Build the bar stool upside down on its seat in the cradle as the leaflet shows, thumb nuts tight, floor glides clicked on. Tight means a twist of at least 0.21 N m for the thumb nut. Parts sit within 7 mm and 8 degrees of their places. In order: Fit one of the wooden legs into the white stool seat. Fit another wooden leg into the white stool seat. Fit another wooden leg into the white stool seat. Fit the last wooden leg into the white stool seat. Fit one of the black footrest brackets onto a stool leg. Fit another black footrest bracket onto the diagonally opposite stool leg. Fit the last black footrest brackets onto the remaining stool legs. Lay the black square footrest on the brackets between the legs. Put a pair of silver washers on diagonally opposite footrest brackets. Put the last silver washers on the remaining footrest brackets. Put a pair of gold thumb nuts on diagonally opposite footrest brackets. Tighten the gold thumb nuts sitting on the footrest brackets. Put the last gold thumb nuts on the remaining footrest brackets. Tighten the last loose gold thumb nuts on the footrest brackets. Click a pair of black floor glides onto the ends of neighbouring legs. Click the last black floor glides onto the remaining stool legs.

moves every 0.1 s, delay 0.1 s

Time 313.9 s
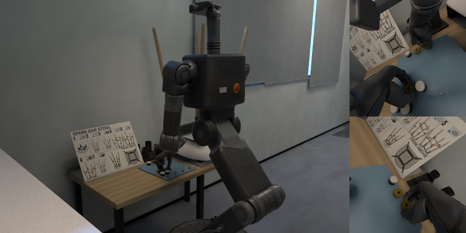C512 R476674724500600500404500529022t515529624i524566625m506566625r490541558l479540553e566595691 L485674682500600500589500454021t515471624i525435625m507434625r490459558l479460553e496604595

Lr499499499l500499499
hold
Rr500502499l500501499
Lr500499499l500499499
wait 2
R500490500 L500486499
R500480500 L501472499500499500500e496500494
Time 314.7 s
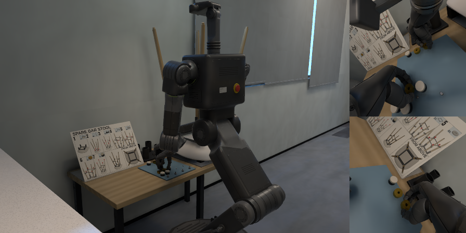C512 R476674724500600500404500529022t515529624i524566625m506566626r490543556l478542550e566595691 L485674682500600500589500454021t515471624i525435625m507434625r490458556l478458551e496604595

R501473499 L504461496500498501500e498500491
R503472498 L510457491500497501500e503501489
R511471493t501513496 L517454482501494502500e511503485
R521472487t501515496i499493498m500491497 L523454476501492504500e517503484
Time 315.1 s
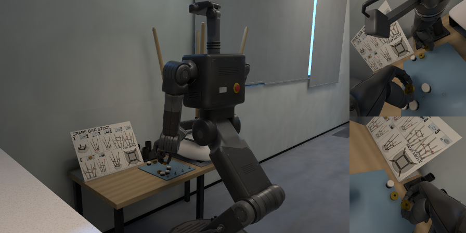C512 R477664723500600500404500529022t515529624i524566625m506566626r490543556l478542550e571596692 L487660681499600501590501456021t515471624i525435625m507434625r490458556l478458551e496604591

R530476481t501517495 L526454472501490505500e521502485
R534480479i499492498m499490497 L525454472501489505500
R535484478t501517495 L513456477501489505500
R535485478 L497458483501490505500
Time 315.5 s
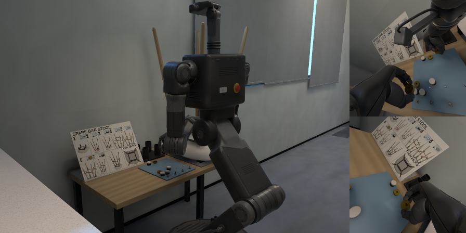C512 R488655717500600501404500529022t515529624i524565625m506566626r490543556l478542550e585598689 L496641670493600502595507468021t515471624i525435625m507434625r490458556l478458551e503605585

R535484478 L478461492501492504500
R534483478 L462465500500494503500e483500511
R532480479500499499500 L452470505500496503500e474499514
R530477479 L447473505500497503500
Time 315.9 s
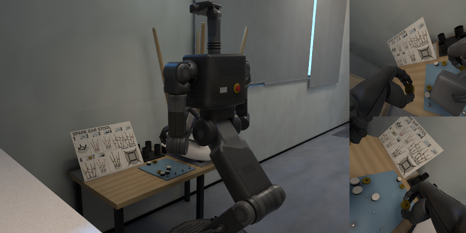C512 R502648708499600501404499530021t515529624i524565625m506565626r490543556l478542550e602599685 L490625666487599503597513480021t515471624i525435625m507434625r490458556l478458551e503605586

R527472480500498499500 L446475500500497502500
R524469481 L447475493500496502500
R522467482500498499500 L449475484500495503500e472496495
R521467482500498499500 L452477477500495503500e473495489
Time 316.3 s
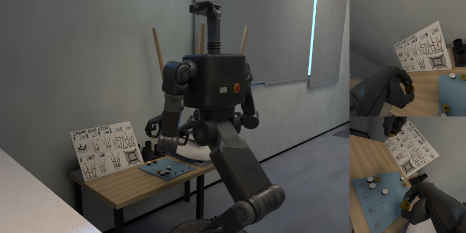C512 R514637699500600501404500528021t515529624i524565625m506565626r490543556l478542550e614596683 L468615666484599502597516484021t515471624i525435625m507434625r490458556l478458551e492604589

R518471485 L460480475500495502500e478496486
R514477488 L469484477500496501500e483497486
R507487494 L482491486500497501500
R502495498
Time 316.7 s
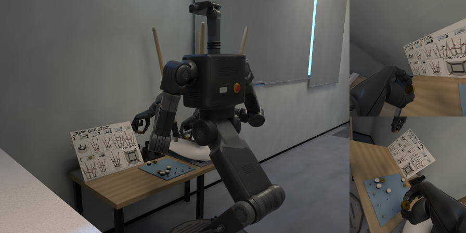C512 R521625693500600501403500526021t515529624i524565625m506565626r490543556l478542550e621593682 L452607657482598501598518491021t515471624i525435625m507434625r490458556l478458551e483602585

R499499501500499500500 L499499500
R499500501
hold
hold
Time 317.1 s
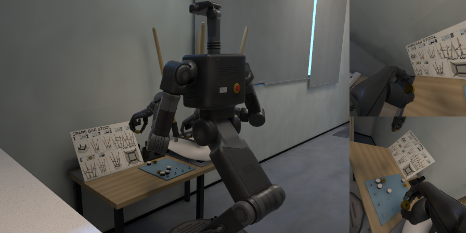C512 R522624693500600501403500525021t515529624i524565625m506565626r490543556l478542550e621593683 L450606655481598501598519492021t515471624i525435625m507434625r490458556l478458551e482602584

hold
hold
L499501501t503483495i497510497r500499500
R499499501 L498501501
hold
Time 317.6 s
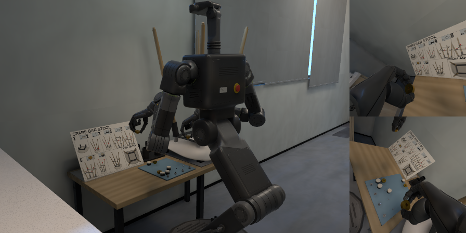C512 R522624693500600501403500525021t515529624i524565625m506565626r490543556l478542550e621593683 L450606655481598501598519492021t515471624i524435625m507434625r490457556l478458551e482602584

hold
hold
R499497500 L500497500
R499490500e500490503 L500489500e500490499
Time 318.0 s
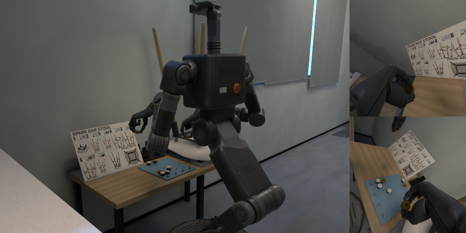C512 R522624693500600501403500525021t515529624i524565625m506565626r490543556l478542550e621593683 L450606655481598501598519492022t516471624i524435625m506434625r490457556l478458551e482602584

R499481500e501479504 L499481500e500481499
R499476501e501473504 L499476501e501475498
R500478500e501474503 L499478500t500483495e502476498
R500483500e501479503 L500483500e501480498
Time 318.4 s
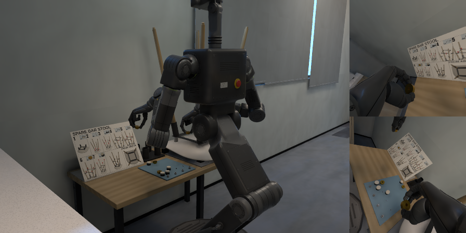C512 R522616693500600501403500525021t515529624i524565625m506565626r490543556l478542550e621586684 L450598655481598501598520492022t516471624i524435625m506434625r490457556l478458551e482595584

R500491500e501487503 L500491500e501489498
R499497500 L499498500
L499500500
hold
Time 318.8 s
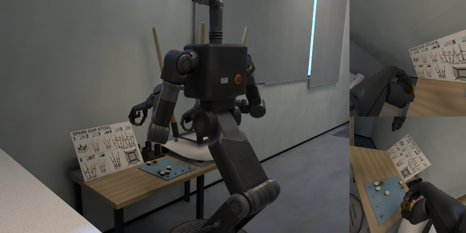C512 R522614693500600501403500525021t515529624i524565625m506565626r490543556l478542550e622580685 L450595655481598501598519492022t515471624i524435625m506434625r490457556l478458551e482590583

hold
hold
B499499501
B496494504
R500499500 B491486509
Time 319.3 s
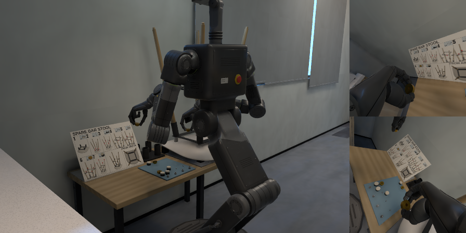C512 R522613693500600501403500525021t515529624i524565625m506565626r490543556l478542550e622580685 L450595655481598501598519492022t515471624i524435625m506434625r490457556l478458551e482590583

B485477515
B479468520
B474461524
B470454528
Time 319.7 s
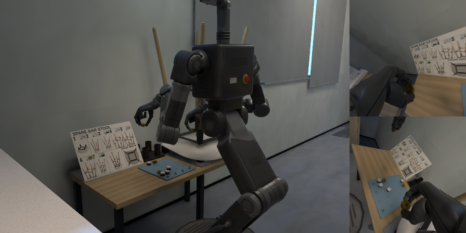C512 R531613693501600501402500520021t515529624i524565625m506565626r490543556l478542550e630580690 L460596653481598500598519497022t515471624i524435625m506434625r490457556l478458551e494590583

B468449532
B466446534
Rt500517495m500490496 B464444536
B463442537
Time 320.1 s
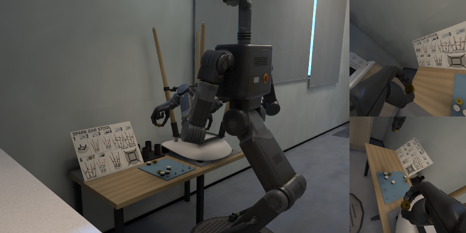C512 R550613696500600501401500511021t515529624i524565625m506565626r490543556l478542550e647580701 L484595649481598498598519506022t515471624i524435625m506434625r490457556l478458551e522590582

Lt500483495 B463442536
B464442535
B466445534
B469451531
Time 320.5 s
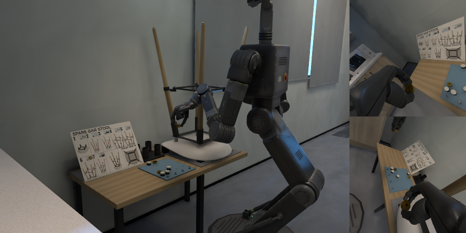C512 R570613701500600501400500500021t514529624i524565625m506566626r490543556l478542550e666580717 L510595647481598496597519517022t514471624i524435625m506434625r490457556l478458551e555590585

B471455529
B475462524
B479469520
B485477514
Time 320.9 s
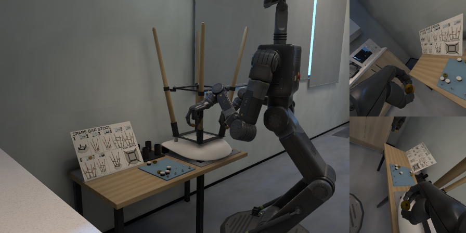C512 R585613707500600501400500492021t514529624i524565625m506566626r490543556l478542550e680580731 L528595648481598495595520524022t514471624i524435625m506434625r490457556l478458551e580590590

B490485509
hold
B499496502
B499491504
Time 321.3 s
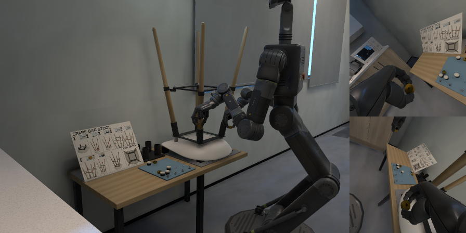C512 R589613709500600501401500490021t514529624i524565625m506566626r490543556l478542550e684580736 L534595648481598494594520527022t514471624i524435625m506434625r490457556l478458551e589590592

B496482507
B494475510
B492467513
Rt502517495m500490495 B491461516
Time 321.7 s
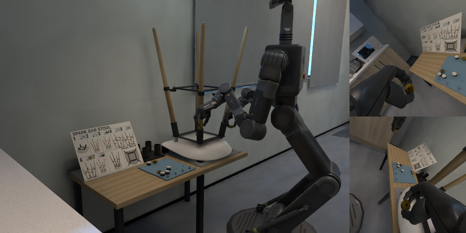C512 R592613713500600501401500488021t514529624i524565625m506566626r490543556l478542550e687580742 L539595652482598494594519529022t514471624i524435625m506434625r490457556l478458551e594590596

B490455518
B490450519
B489446521
B488441523
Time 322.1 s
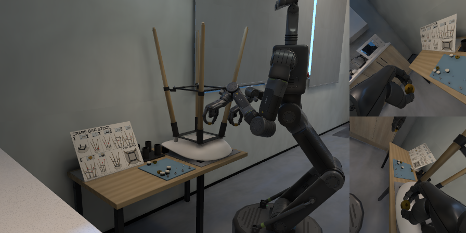C512 R602613726500600502402500482021t515529624i524565625m506565625r490543556l478542550e694580759 L552595662482598493592519534022t514471624i524435625m506434625r490457556l478458551e609590609

B487438525
B486435526
Lt502483495i499509497m500509496 B486433526
B486433526
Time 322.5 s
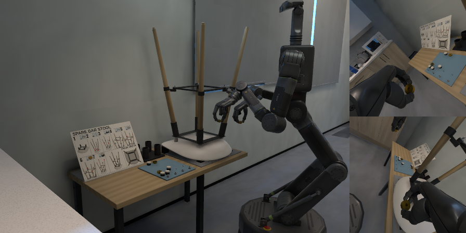C512 R613613745500600501403500475021t515529624i524565625m506565625r490543556l478542550e703580784 L568595677483598492589519541022t514471624i524435625m506434625r490457556l478458551e629590628

B486433527
B486434527
B486434526
B487437524
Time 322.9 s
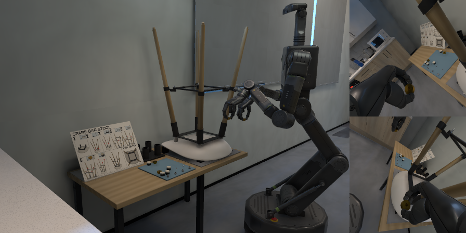C512 R623613765500600501405500467021t515529624i524565625m506565625r490543556l478542550e710580811 L584595694483598490586519548021t514471624i524436625m507435625r490457556l478458551e648590650

B488441523
B489445522
B489450520
B490455518
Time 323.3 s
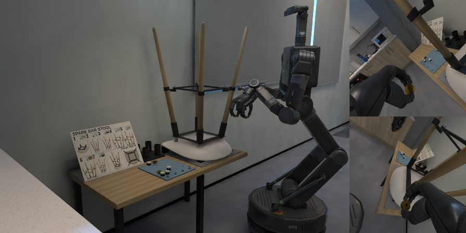C512 R631613784499600501408500461021t515529624i524565625m506565625r490543556l478542550e714580836 L597595711484598489582519553021t514471624i524436625m507435625r490457556l478458551e664590671

B492462515
B493468512
B494475510
B496482508
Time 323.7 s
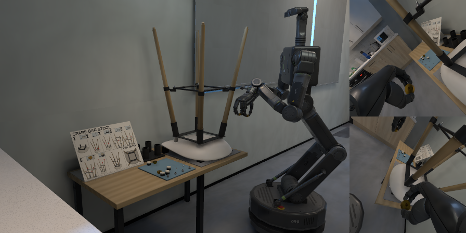C512 R636613796499600501410500457021t515529624i524565625m506565625r490543556l478542550e717580853 L604595721484598488580519557021t514471624i524436625m507435625r490457556l478458551e674590685

B498489505
hold
hold
hold
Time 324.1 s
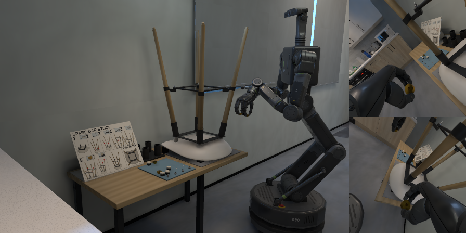C512 R636613799499600501410500456021t515529624i524565625m506565625r490543556l478542550e717580858 L606595724485598488579519558021t514471624i524436625m507435625r490457556l478458551e677590690

hold
hold
hold
Rm500491497
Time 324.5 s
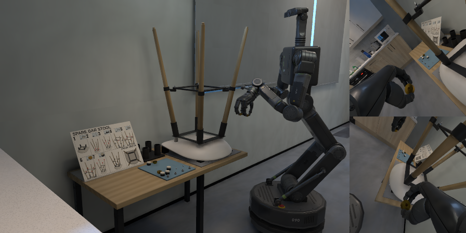C512 R636613799499600501410500456021t515529624i524565625m506565625r490543556l478542550e717580858 L606595723485598488579519558021t514471624i524436625m507435625r490457556l478458551e677590690

hold
hold
R488490502 L488494503500502500500
R476480506 L475488507500503501500t503482495i498509498
